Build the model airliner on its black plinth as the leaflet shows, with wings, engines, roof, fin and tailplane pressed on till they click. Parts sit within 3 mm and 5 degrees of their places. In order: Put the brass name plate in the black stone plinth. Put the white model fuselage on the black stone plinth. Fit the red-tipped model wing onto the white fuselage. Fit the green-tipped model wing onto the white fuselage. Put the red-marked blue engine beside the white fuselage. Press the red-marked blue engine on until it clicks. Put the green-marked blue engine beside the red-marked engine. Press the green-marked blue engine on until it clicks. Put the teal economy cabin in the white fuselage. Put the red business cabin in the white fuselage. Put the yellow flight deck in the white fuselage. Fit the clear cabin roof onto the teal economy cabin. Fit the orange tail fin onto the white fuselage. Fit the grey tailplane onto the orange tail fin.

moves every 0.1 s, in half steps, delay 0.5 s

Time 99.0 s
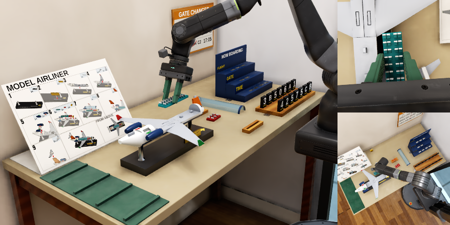C521 R492615571475591468422500562033e584510575

R499536480
R502532494
R502518501
hold
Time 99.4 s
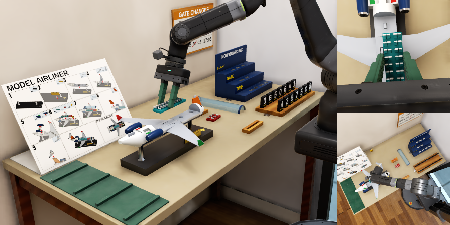C521 R489613551474591469423500564033e584511567

R502498501
hold
hold
R499498496
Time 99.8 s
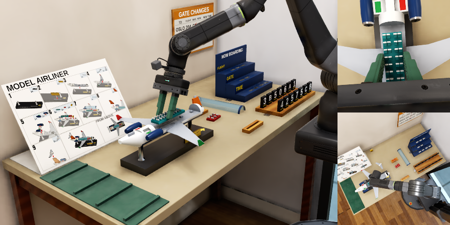C521 R488620547474591468423500564033e581514565

R495500490
R490500486
R489500483
R491502488
R496504494502500501500
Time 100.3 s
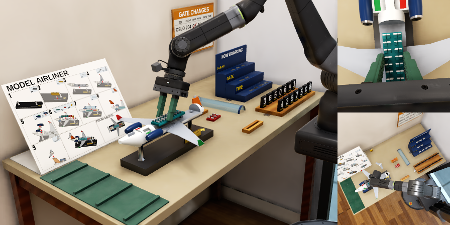C521 R488620547474591468423500564033e580514565

R500506500
R503508499
R502510501
R502510501
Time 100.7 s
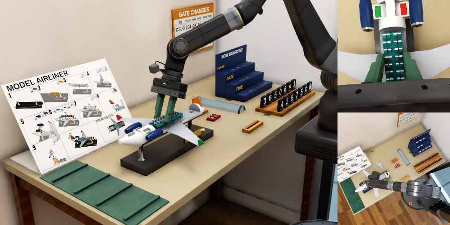C521 R486621543474591468423500564033e579515563

R502508501
R503504499
hold
hold
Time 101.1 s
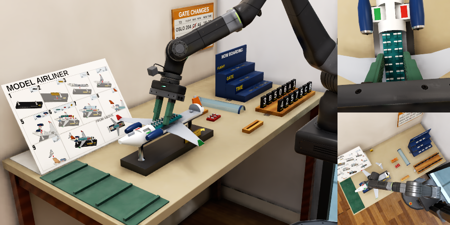C521 R485623543474591469423500564033e577516563

R502502501500500500521
hold
hold
hold
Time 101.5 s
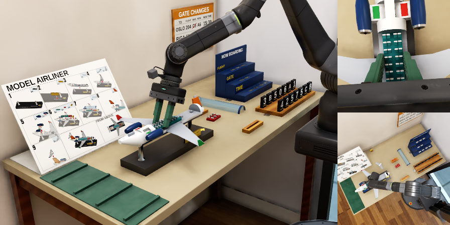C521 R485624543474591469423500564033e577517563

hold
hold
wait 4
R504490501
R504480501
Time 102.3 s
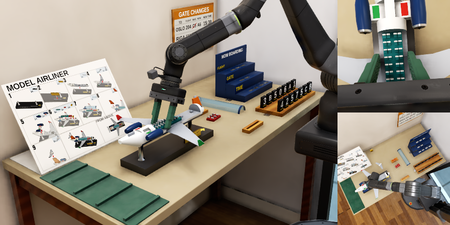C521 R485625543474592469423500564054e577517563

R504462501
R505446504
R512440515
R524448532
R538466554500498500500
R550486574
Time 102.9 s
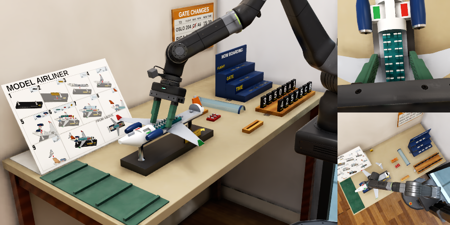C521 R485622543474591469423500564054e579516563

R558500587500496500500
R561504590
R563506591500496500500
R563506591
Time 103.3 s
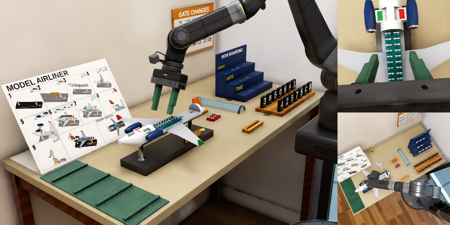C521 R488611548474591469423500564054e586510567

R562506593501498498500
R563506591501498498500
R563508591501496498500
R564506592500496500500
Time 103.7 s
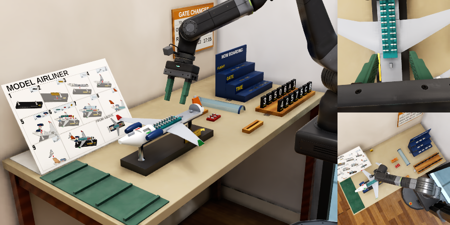C521 R500611566474591468422499562054e593505576

R562506593500496500500
R562506593
R560512586501498498500
R554520579
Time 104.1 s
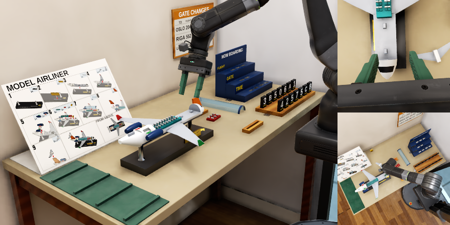C521 R513613585475591468421500561054e599502583

R543540563500496500500
R530562541
R516578521
R505586508503500499500
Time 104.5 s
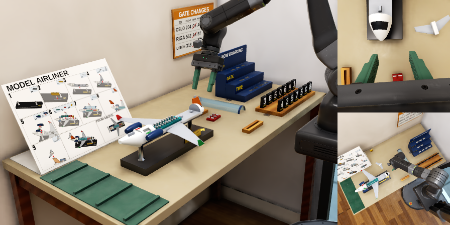C521 R526615605476591467419500559054e604501591

R502574501
R501552498
R503528499
hold
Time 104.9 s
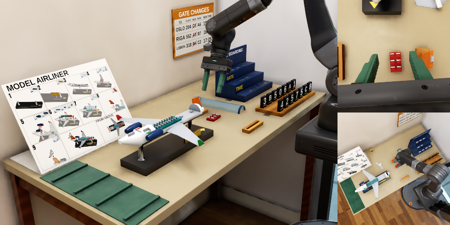C521 R534625616476591466418500557054e599504599

hold
hold
R503506499
R503514499
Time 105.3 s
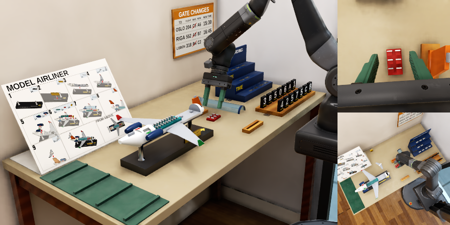C521 R534639617477591467418500557054e591509602

R503524499
R501530498
R503530499
R502526501
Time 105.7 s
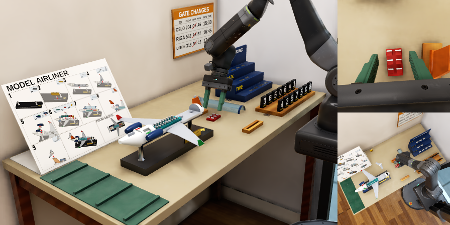C521 R534640617477591467418500557054e590510602

R502518501
R501510498
hold
hold
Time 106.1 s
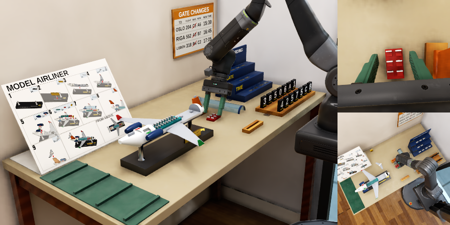C521 R534646617477591467418500557054e586513604

R502498501
hold
hold
hold
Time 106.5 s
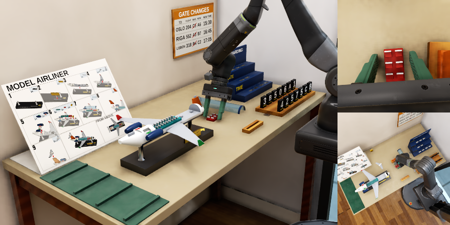C521 R534649617477591467418500557054e584514605

R502498501500500500460
R502498501500500500460
R503498499500500500460
hold
R503500499500500500461
hold
R502494501
R502482501
R501460498
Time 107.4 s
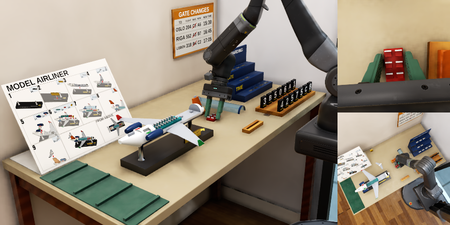C521 R534649617477591467418500557033e584514605

R501436498
R498422493
R492418482500502500500
R481424463
R469436444500502500500
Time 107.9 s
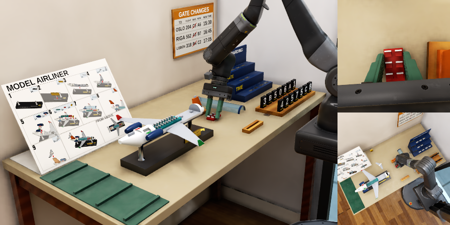C521 R535646617477591467418500557033e587512604

R460448430499504502500
R455452420499504502500
R454456415500504500500
R453456414500504500500
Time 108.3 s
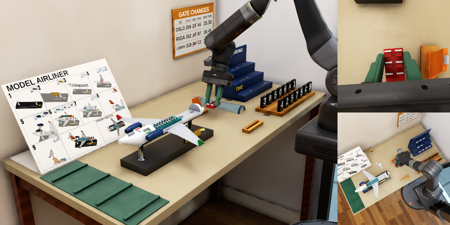C521 R533630614477592467419500558033e597505597

R453456414497504501500
R453456414497504501500
R454460417499504502500
R457466420499504502500
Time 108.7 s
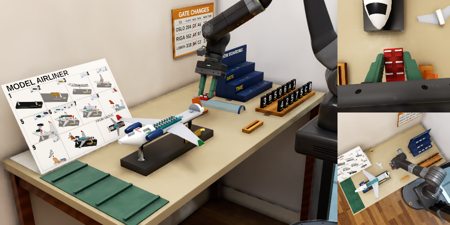C521 R524619599476592468420500560033e600502587

R465484434
R475510452500502500500
R484536473
R493554489
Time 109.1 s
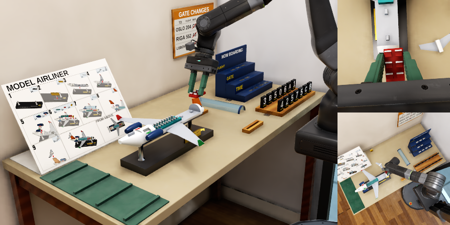C521 R513611581475591468422500563033e601501579

R501554498
R504540501
R504520501
R504506501
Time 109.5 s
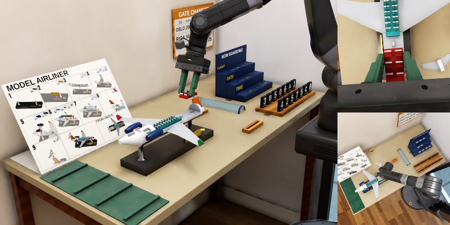C521 R506610568474592469423500564033e596503575

hold
hold
R502498501
hold
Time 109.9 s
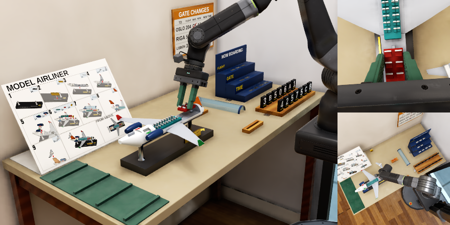C521 R505620567474591469423500564033e591506575

hold
hold
R501498503
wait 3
R498498493
R492500486
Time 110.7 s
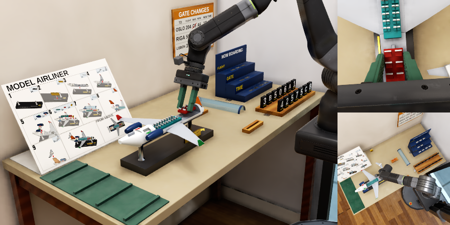C521 R505620567474591469423500564033e591506575

R489502483
R491502484
R495504490
R501508498
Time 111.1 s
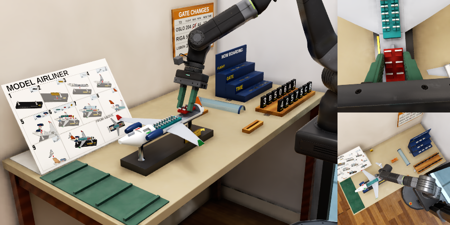C521 R505620567474591469423500564033e591506575

R502510501
R502510501
R502510501
R504508501
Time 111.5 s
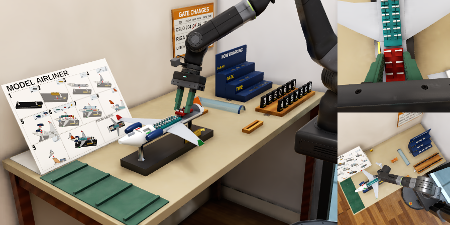C521 R503621564474592469423500564033e589507573

R504504501
hold
hold
R502498501
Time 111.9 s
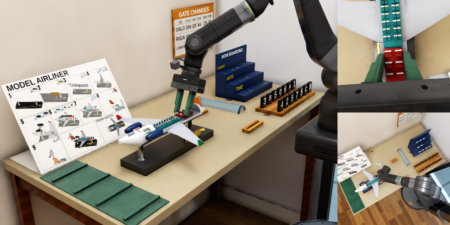C521 R502624564474591469423500564033e587508573

hold
hold
hold
R502498501500500500521
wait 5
R503496499
R504486499
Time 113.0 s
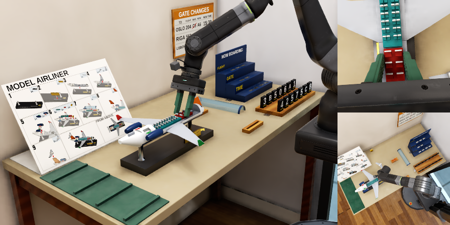C521 R502624564474592469423500564033e587508573

R504472501
R501450504500498500500
R493440512503492499500
R481450529508482496500
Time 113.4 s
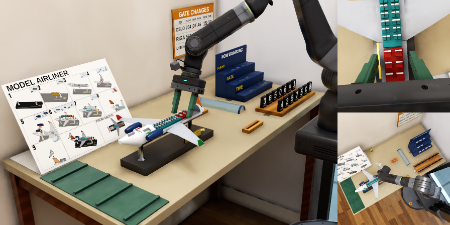C521 R502624564474592469423500564054e587508573

R466470547514472492500
R450494567519460490500
R440510582521452489500
R435516589525448490500
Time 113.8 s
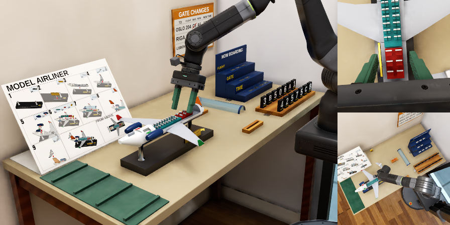C521 R502617565475592469422500563054e591506574

R434516589526448493500
R434514589527448495500
R433514590528448500500
R431514590527448501500
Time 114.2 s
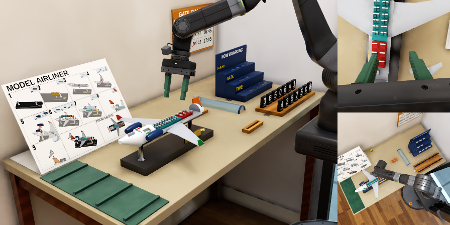C521 R494612576487596475410499543054e580513577

R428514591528448504500
R427516588527448508500
R425514588526448510500
R425512590525448513500
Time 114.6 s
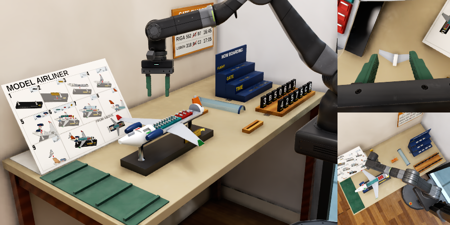C521 R479616595500600491400500505054e564528581

R423514587524448515500
R425514583524448517500
R433522573519454518500
R447536557513466516500
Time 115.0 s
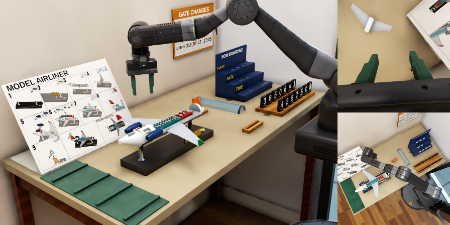C521 R464619614497599510406500467054e552544586

R465550538510476512500
R481562517
R494558504503496503500
R500544500
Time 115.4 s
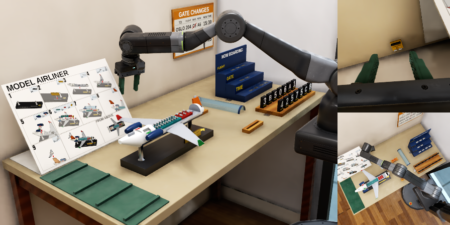C521 R448623633481596522425500434054e546558592

R503526499
R503510499499500502500
hold
hold
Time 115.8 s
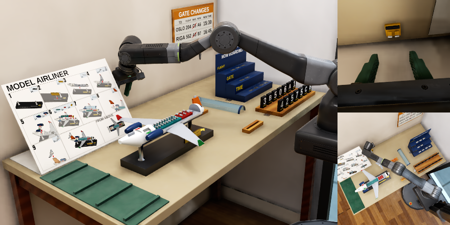C521 R441634640472593524435500424054e543566595

hold
hold
hold
R504498499
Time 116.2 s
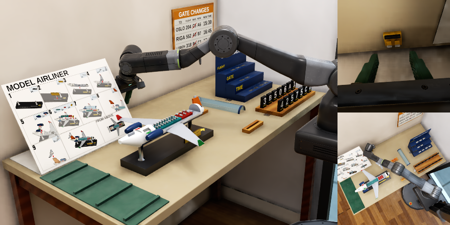C521 R441640640472593525435500424054e543567595

hold
R504496499
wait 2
R502506501
R502514501
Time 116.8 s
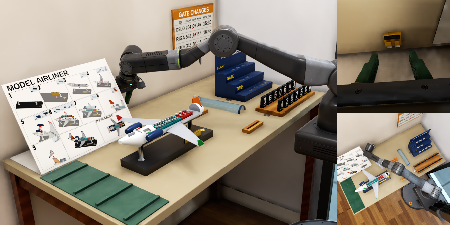C521 R441640639472593524435500424054e543567595

R502524501
R504530501
R504532501
R504528501
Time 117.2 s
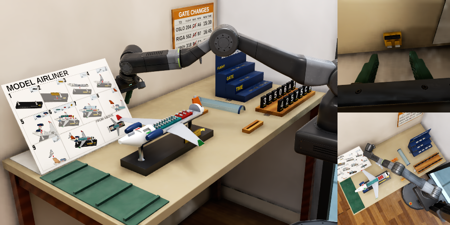C521 R441640639472593524435500424054e543567595

R503518499
R503508499
hold
hold
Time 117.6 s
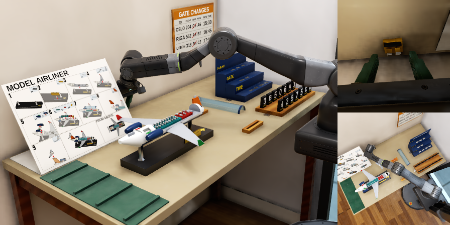C521 R441646640472593524435500424054e542569595

hold
R502498501500500500460
R502498501500500500460
R504498501500500500460
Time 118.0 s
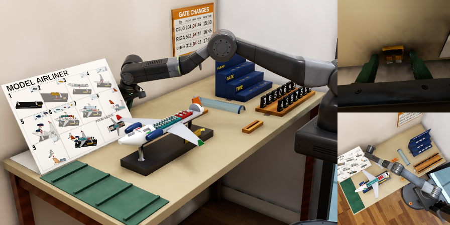C521 R441649640472593524435500424054e542571595

hold
R503498499500500500460
R503498499500500500490
R503494499500500500490
R504486499500498500490
R511474493499494502500
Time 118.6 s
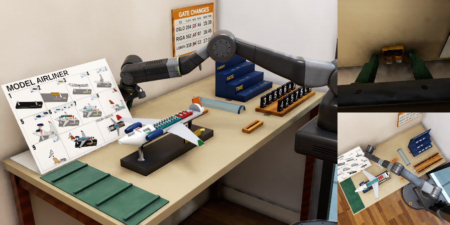C521 R441649640472593524435500424036e542571595

R524462481499486502500
R538456465500476500500
R555456448500464500500
R568458437500456500500
